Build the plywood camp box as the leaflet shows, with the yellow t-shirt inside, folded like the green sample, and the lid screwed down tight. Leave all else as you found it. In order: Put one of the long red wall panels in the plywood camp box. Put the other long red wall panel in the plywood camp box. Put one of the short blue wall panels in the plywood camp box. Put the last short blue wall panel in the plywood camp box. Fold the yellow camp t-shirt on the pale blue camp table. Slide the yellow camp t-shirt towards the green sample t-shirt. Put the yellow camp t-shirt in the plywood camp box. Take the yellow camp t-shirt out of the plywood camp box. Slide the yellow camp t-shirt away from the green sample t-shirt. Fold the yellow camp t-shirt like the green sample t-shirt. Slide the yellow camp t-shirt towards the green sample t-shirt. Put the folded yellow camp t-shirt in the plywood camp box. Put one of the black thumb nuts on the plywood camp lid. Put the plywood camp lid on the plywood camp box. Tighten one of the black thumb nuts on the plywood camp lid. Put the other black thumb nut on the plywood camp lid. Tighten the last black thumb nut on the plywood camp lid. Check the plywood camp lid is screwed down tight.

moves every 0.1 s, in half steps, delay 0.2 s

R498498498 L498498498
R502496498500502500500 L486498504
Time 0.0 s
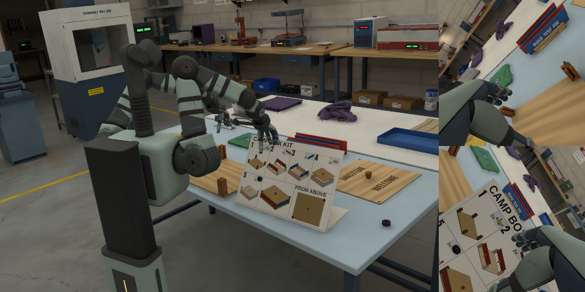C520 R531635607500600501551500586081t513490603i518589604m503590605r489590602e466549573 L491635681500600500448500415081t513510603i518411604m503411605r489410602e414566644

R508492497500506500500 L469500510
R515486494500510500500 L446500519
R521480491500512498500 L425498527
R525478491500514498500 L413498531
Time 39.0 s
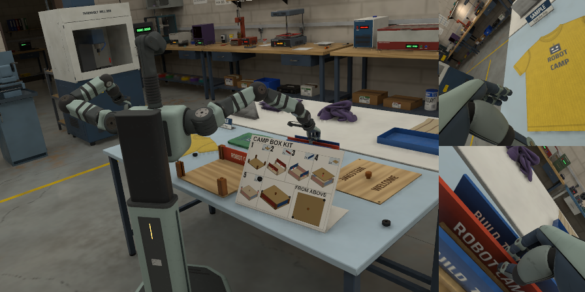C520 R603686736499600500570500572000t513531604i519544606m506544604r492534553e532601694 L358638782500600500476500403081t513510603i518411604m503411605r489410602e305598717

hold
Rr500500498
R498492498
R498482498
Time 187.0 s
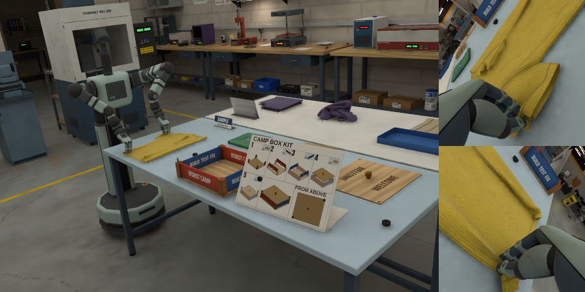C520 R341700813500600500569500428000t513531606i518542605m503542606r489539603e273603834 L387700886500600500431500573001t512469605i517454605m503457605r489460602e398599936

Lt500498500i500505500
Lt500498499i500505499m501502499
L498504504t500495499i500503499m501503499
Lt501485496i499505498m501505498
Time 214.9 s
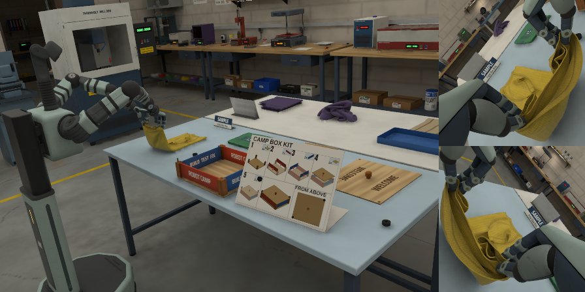C520 R398659793494599511545493589000t513530606i519543606m502543606r489539603e387586701 L372659819510599493409507459000t512469605i514456606m504459604r489462603e279585812

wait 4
B504500500
B511500500
B521500500
B529501500
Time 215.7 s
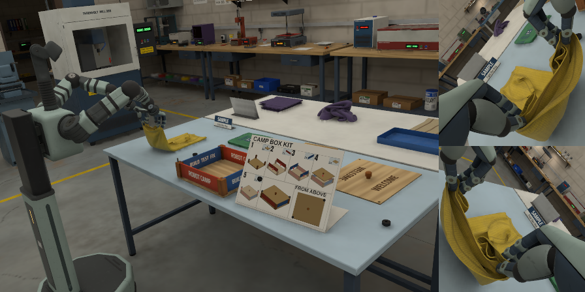C520 R398659794494599511545493589000t513530606i519543606m502543606r489539603e387586701 L372659819510599493409507459000t512469605i514456606m504459604r489462603e280585813

B536501500
B542501500
B546501501
B548501501
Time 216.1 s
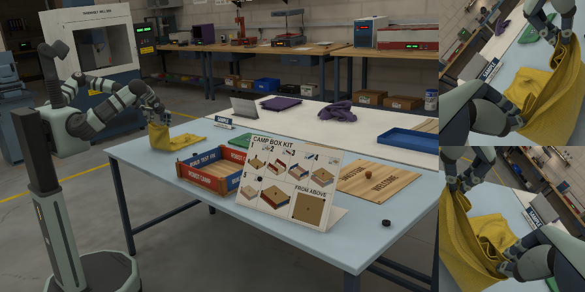C520 R406659802494599511545493589000t513530606i519543606m502543606r489539603e396586710 L380659827510599493409506459000t512469605i514456606m504459604r489462603e288585821

B548500500
B549500500
B546501500
B543501500
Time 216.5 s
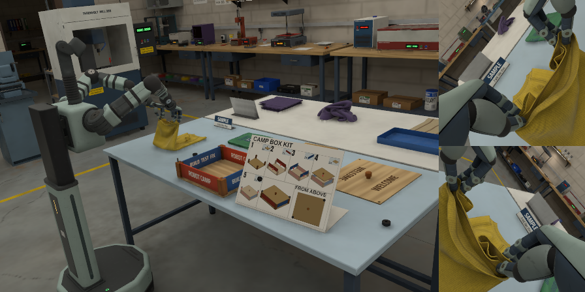C520 R421659817494599511545493589000t513530606i519543606m502543606r489539603e410586724 L395659842510599493409507459000t512469605i514456606m504459604r489462603e303585835

B537501500
B529501501
B522500501
B513500500
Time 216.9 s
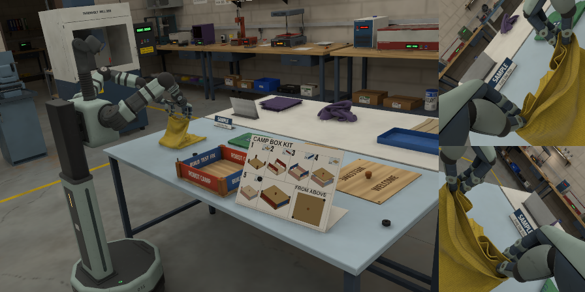C520 R434660830494599511545493589000t513530606i519543606m502543606r489539603e424586737 L409660855510599493409506459000t512469605i514456606m504459604r489462603e316585848

hold
hold
hold
hold
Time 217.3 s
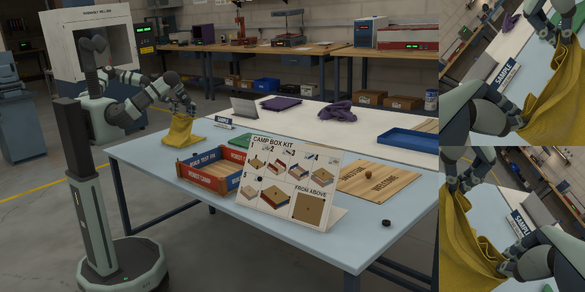C520 R439659834494599511545493589000t513530606i519543606m502543606r489539603e428585741 L413659860510599493409506459000t512469605i514456606m504459604r489462603e320585853

hold
hold
hold
hold
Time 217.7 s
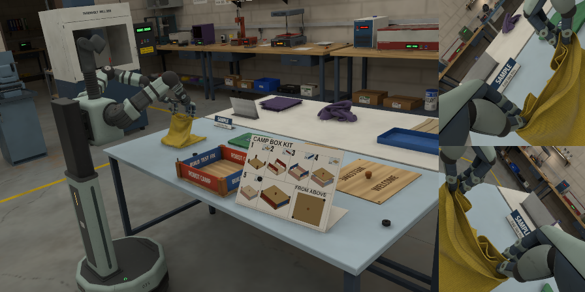C520 R438659834494599511545493589000t513530606i519543606m502543606r489539603e428586742 L412659859510599493409507459000t512469605i514456606m504459604r489462603e320585852

hold
hold
hold
R504506503 L504506503
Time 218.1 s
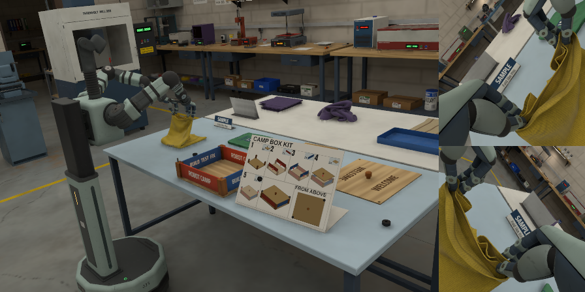C520 R438659834494599511545493589000t513530606i519543606m502543606r489539603e428586742 L413659859510599493409507459000t512469605i514456606m504459604r489462603e320585853

R509514507 L509514507
R516522512 L516522514
R520528518 L520526518
R522530519 L522530519
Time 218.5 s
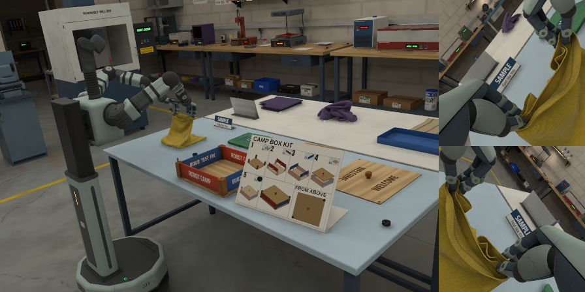C520 R439661835494599511545493589000t513530606i519543606m502543606r489539603e428587743 L414661860510599493409506459000t512469605i514456606m504459604r489462603e321586853

R522530517 L522530519
R520528518 L520530520
R520528518 L520530518
R520532518 L520530518502500498500
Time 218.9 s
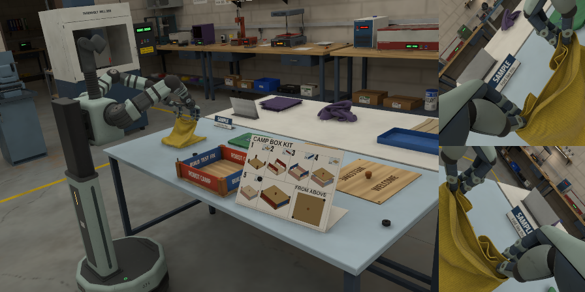C520 R444667839494599511545493589000t513530606i519543606m502543606r489539603e428592748 L419667865510599493409506459000t512469605i514456606m504459604r489462603e327591853

R518534516 L518532516
R516534514 L516536514
R516536512 L514536512
R513538510 L512538513
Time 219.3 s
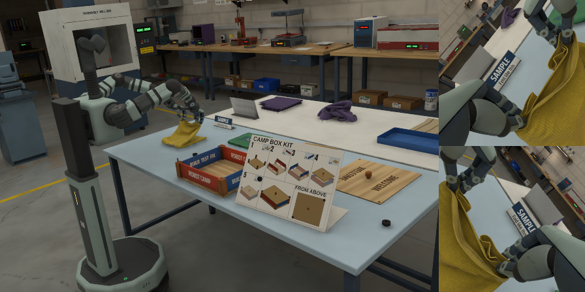C520 R449675843494599511545493589000t513530606i519543606m502543606r489539603e428599753 L424674869511599494409507459000t512469605i514456606m504459604r489462603e332598852

R511538511 L513538510
R511540511 L511538511
R509540511 L509538511
R509530507 L507530507
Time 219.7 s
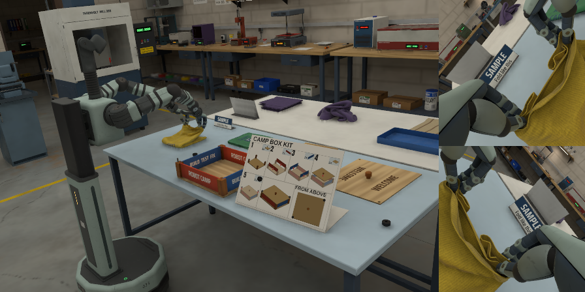C520 R453683846494599511545493589000t513530606i519543606m502543606r489539603e427606757 L427683872511599494409507459000t512469605i514456606m504459604r489462603e337605851

R504520503 L504522503
R502508500 L502510500
R498502498
hold
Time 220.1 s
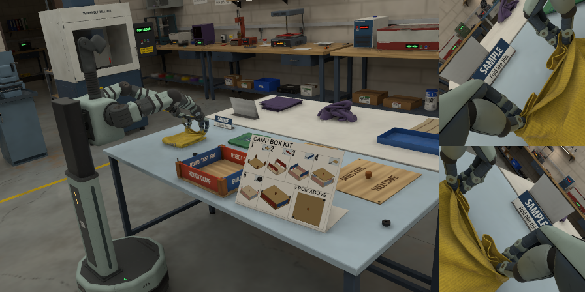C520 R455690849494599511545493589000t513530606i519543606m502543606r489539603e426613760 L429690874511599494409507459000t512469605i514456606m504459604r489462603e340611850

hold
hold
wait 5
R500504498500500502500 L498506498
R500512498 L498512500500502500500
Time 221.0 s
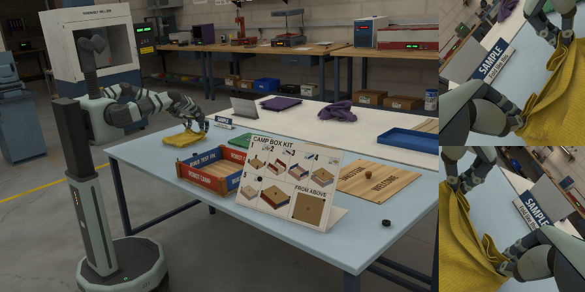C520 R455691849494599511545493589000t513530606i519543606m502543606r489539603e426613761 L429691874511599494409507459000t512469605i514456606m504459604r489462603e340612850

R498516496 L498516498
R498516496500502500500 L498514498498500500500
L498508498
R498502498 L498502498500500500500
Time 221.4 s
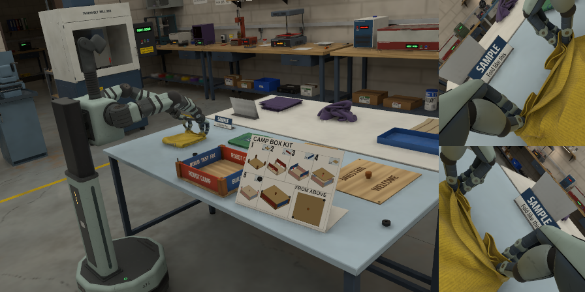C520 R455693849493599511545493589000t513530606i519543606m502543606r489539603e425615761 L429693874511599493409507460000t512469605i514456606m504459604r489462603e341614850

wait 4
L498498496
L498496496
hold
hold
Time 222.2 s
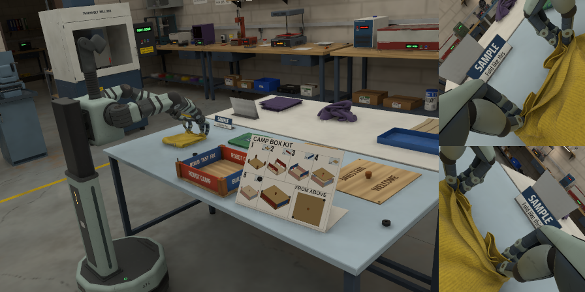C520 R455694849493599511545493589000t513530606i519543606m502543606r489539603e425616761 L429694874510599493409507460000t512469605i514456606m504459604r489462603e341615849

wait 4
R500498498502500498500t502526489 L498498500502500498500
R502498500504500498500t501519492i498491496m501497497r500504500 L500500502503500496500t502483493i502510496m500500499r500495500
R502498502508500497500t500503497i499507500m501508499r499511500 L500502502503498494500t501499498i503496500m499490501r499487501
R504498503509500495500t499490499i500515500m501518501r499517500 L502500504503498492500t501511499i502487500m499487500r499479501
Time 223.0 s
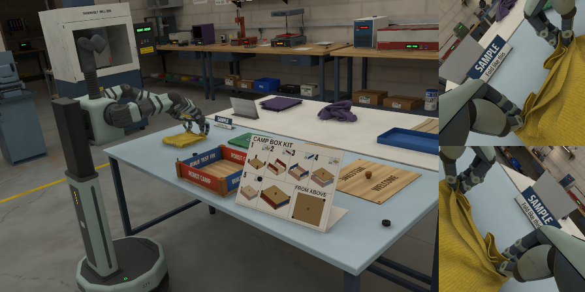C520 R455694849494599511545493589000t513530606i519543606m502543606r489539603e425616761 L429694875511599493409507460000t512469605i514456606m504459604r489462603e341615850

R504500503507500495500t499487499i499516500m501515499r500517500 L504498503503498490500t500515500i502484499m499483500r500485500
R506500503507500495500t499486500i500514499m500511499r501511499 L505500505505498491500t500514500i501486499m500488500r501493499
R504498503508502497500t500493500i500506499m500504499r501507499 L505500505503500494500t500507500i501493499r501495499
R504498503506502497500t500498500i500502500m500501500 L505498505503500494500t500502500i500498500
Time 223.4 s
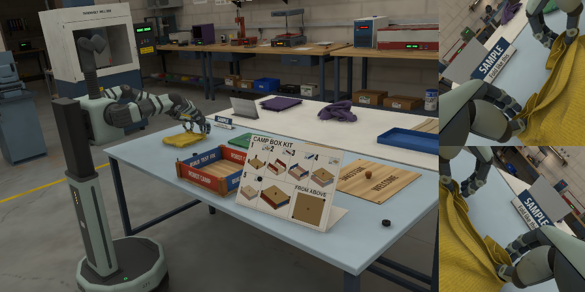C520 R456694850497599517545487588019t513524604i518555606m503557606r488554603e426617760 L431694876517598496410514459018t513476604i517446606m503446605r488444603e340616851

R504498503506500497500 L504498503503500494500
R506498503508500497500 L502498504503500494500
R506498503508502497500 L505498505503498494500t500499500i500501500r500499500
R505498505507502495500 L505496505503498494500
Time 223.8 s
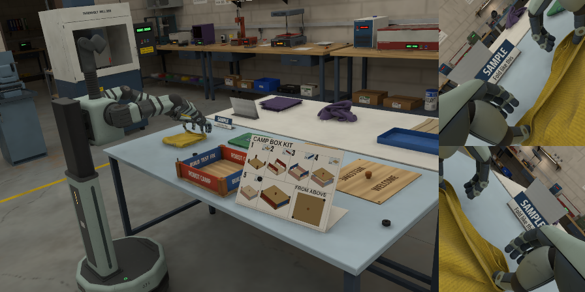C520 R458694852499598521545481587031t512518604i518561605m503561605r489561602e426618760 L432695877522598498411519459031t513483604i518439605m503439605r489440602e339617851

R505498505505500495500 L504496503503500494500
R504498503506500497500 L505498505503500492500
R504498502506500497500 L502500504
R502498502 L500498502502500496500
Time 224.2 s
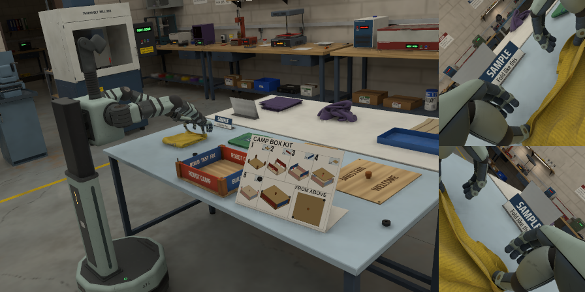C520 R460694853502596526545476586031t512518604i518561606m504561605r489561602e426620760 L434694879526597501412524459030t513482604i518439605m503439605r489439602e339619851

hold
R498498498 L498498498
hold
hold
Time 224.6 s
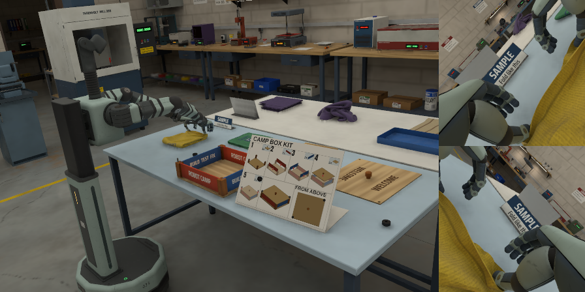C520 R461694854503596529545473585030t512518604i518561606m504561605r489561602e426621760 L435694880530596502413528459030t513482604i518439605m503439605r489439602e339620851

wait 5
R498484496 L498484498
R498466496502502500500 L498466498
R493448493e510470487 L495448495500498502500e491472505
R486440488498500500500e512462482 L490438487498498504500e487462506
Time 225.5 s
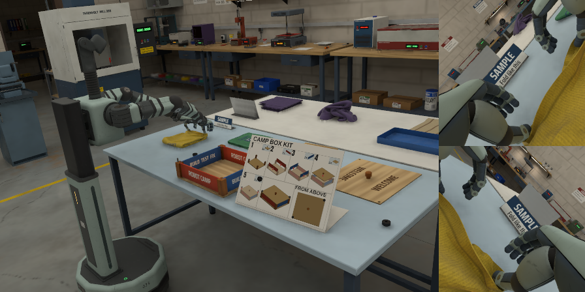C520 R461692854503596529545473585030t512518604i518561606m504561605r489561602e427621760 L435692880529596502413528459030t513482604i518439605m503439605r489439602e339619851

R477442477490498503500e508450483 L477442477495500509500e486450504
R464452466485498508500 L466454466492502515500e488448501
R457460461481498510500 L459462459492502519500
R457466459481498510500 L459468459492502519500
